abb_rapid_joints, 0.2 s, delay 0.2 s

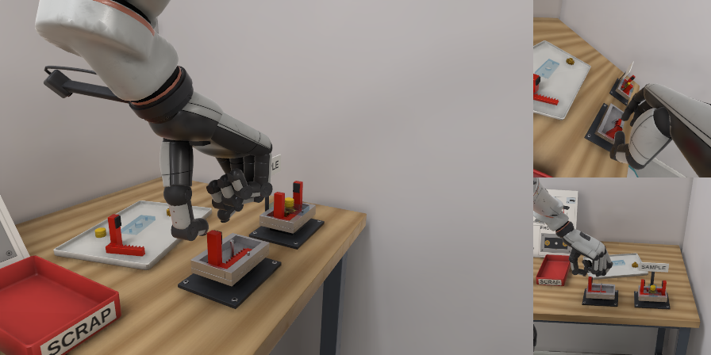R joints -9 11 113 -65 80 88, 548 -65 91, -5 -4 -100, 15 -99 3, 14, tips 25 42 154, 25 92 156, 9 62 105, -14 57 94, -31 56 84. Torso joints 463. Camera 203 238 299, 62 -73 -28, -76 -65 0
MoveAbsJ [-9.0,10.6,113.0,-65.4,79.6,87.9], vmax, fine, tool0;
g_MoveTo 13.9;
Set_thumb [24.8,41.7,154.3];
Set_index [25.1,91.8,155.9];
Set_middle [9.1,61.9,105.3];
Set_ring [-13.9,56.7,94.1];
Set_little [-30.6,55.7,84.2];
Set_torso [462.5];

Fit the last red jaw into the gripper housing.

MoveAbsJ [-6.9,16.2,102.3,-63.7,73.8,77.6], vmax, fine, tool0;
Set_thumb [25.2,41.1,154.3];
Set_index [25.1,91.8,155.8];
Set_middle [9.1,61.9,105.5];
Set_little [-30.3,55.7,84.3];
